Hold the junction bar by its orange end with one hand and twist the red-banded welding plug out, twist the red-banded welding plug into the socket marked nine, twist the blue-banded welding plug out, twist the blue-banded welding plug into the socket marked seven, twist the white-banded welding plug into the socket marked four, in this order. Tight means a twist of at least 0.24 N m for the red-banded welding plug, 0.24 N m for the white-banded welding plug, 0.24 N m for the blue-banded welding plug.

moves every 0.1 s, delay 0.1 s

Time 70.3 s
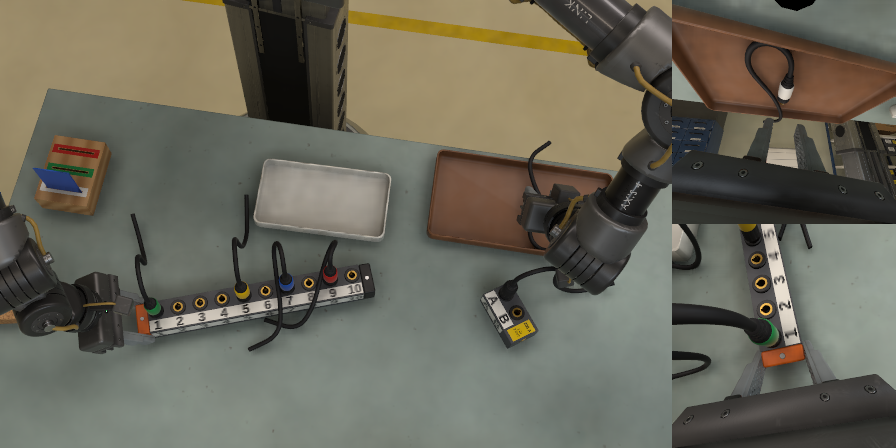C568 R423812335549587509518500402050e376714379 L580796382496575566402486511030e596691365

hold
hold
hold
hold
L500502500
L500506499
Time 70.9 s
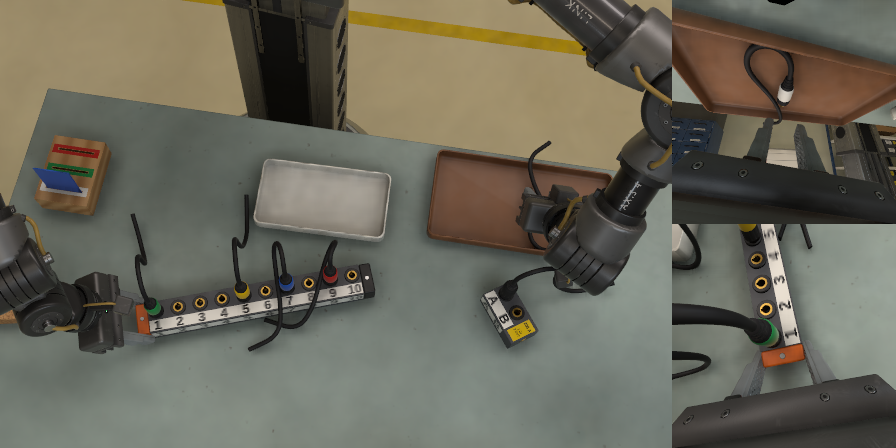C568 R423812335549587509518500402050e376714379 L580797382496575566402486511030e597693366

L499512499
L499517499e494514498
L499519499500499500500
L500518499
L499516499
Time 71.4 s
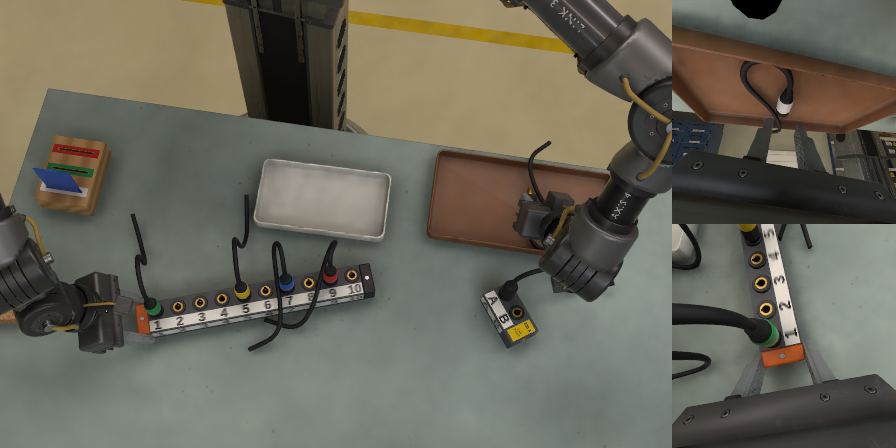C568 R423812335549587509518500402050e376714379 L580803382496575566402486510030e594698364

L499514500
L499512500
L500510500
L500508500
L500505500
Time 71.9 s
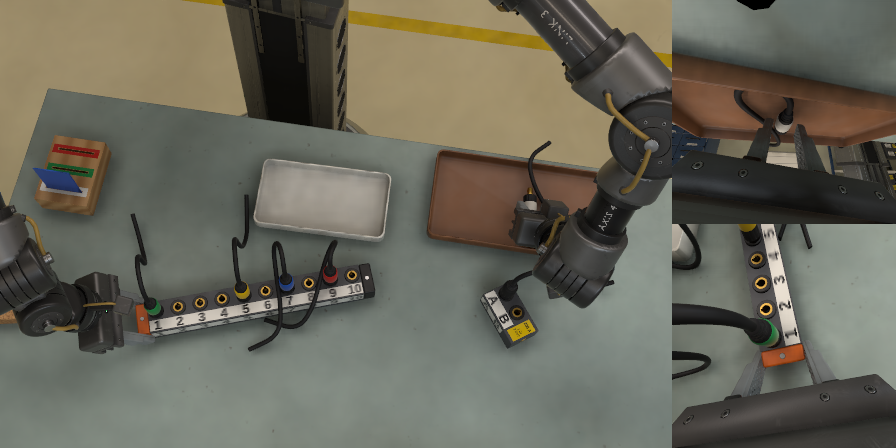C568 R423812335549587509518500402050e376714379 L579810382496575566401486510030e591703363

hold
L500501500
L500500500500500500470
hold
hold
hold
